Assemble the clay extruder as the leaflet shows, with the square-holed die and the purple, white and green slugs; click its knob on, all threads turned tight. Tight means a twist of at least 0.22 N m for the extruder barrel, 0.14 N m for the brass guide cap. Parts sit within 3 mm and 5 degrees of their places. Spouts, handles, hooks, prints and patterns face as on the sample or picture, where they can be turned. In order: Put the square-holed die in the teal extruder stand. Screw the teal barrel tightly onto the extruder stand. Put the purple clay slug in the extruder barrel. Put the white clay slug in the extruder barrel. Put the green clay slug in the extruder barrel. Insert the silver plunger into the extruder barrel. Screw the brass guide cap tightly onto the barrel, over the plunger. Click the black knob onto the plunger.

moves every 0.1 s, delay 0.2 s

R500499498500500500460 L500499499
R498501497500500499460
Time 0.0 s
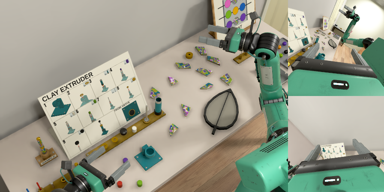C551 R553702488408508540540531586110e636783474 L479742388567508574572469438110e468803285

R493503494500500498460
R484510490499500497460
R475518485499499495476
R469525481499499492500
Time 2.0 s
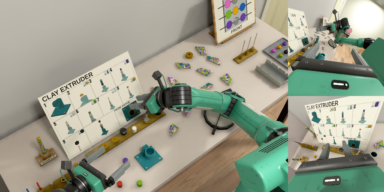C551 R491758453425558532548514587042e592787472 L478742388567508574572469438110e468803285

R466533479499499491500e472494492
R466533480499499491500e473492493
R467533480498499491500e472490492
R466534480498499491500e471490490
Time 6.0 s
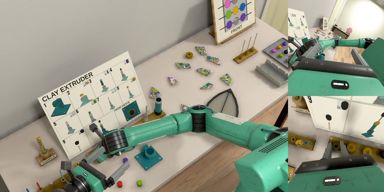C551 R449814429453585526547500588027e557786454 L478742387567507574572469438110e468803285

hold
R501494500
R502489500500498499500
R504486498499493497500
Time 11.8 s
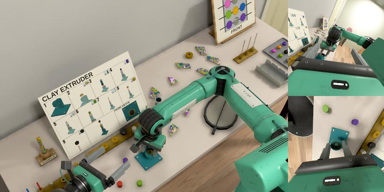C551 R506799422500600501412500547039e578756479 L478742388567508574572469438110e468803285

R501477499e499479500 L501476499e498479502
R500475500e499479500 L501475499e498478502
R500477500e499480500 L501477500e499479501
R501479499e500481500 L501479500e500480501
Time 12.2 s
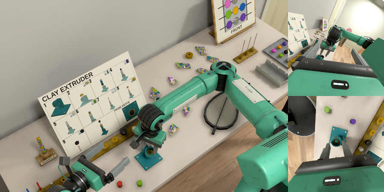C551 R506792422500600501412500547039e578748479 L478734388567507574572469438110e467795285

R501479499e500481500 L501479499e500480501
R501479499e500480500 L501479499e500480501
R501479500e500480500 L501479499e500480501
R501479500e500480500 L501479500e500480501
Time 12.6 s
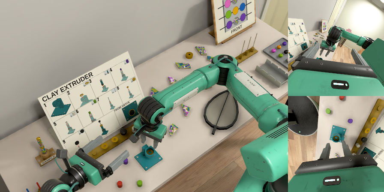C551 R506782422500600501412500547039e578740479 L478724388567508574572469438110e467786286

R501479500e500481500 L501479500e500480501
R501480499e500481500 L501480500e500480501
R501481499e500481500 L501481499e501481501
R501479499e500480500 L501479499e501480501
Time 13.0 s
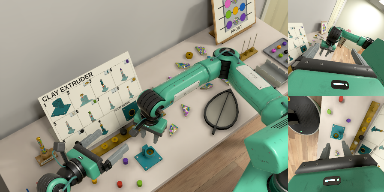C551 R506774422500600501412500547039e578730479 L478716388567508574572469438110e467777286

R501478500e500480500 L502478499e500479501
R501479500e500480500 L502479500e500479501
R501484500e500482500 L501484500e502482500
R501489499e500487499 L501489499e503487499
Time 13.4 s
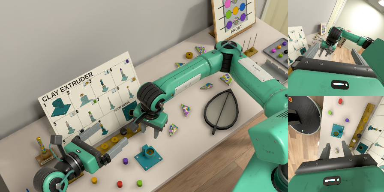C551 R506765422500600501412500547039e578722479 L478708388567508574572469438110e467768285

L501495499
hold
hold
hold
